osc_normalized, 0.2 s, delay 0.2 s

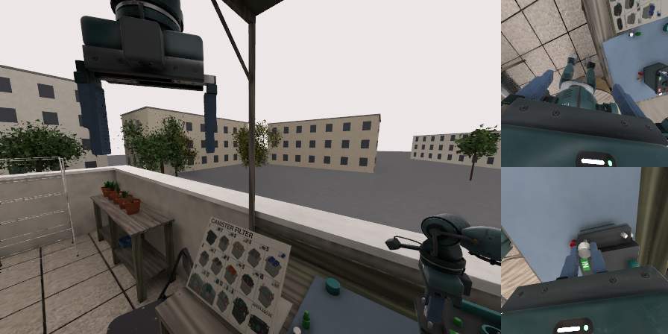R 326 -543 210, 0 0 -100, 59 -81 -1, 21. L 352 20 607, 0 0 -100, 0 -100 0, 110. Base. Camera 118 -27 607, 95 -29 -14, -29 -96 0

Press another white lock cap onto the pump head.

[0.001, -0.002, 0.000, 0.000, 0.000, 0.000, 1.00, 0.000, 0.000, 0.000, 0.000, 0.000, 0.000, -1.00, 0.000, 0.000, 0.000]
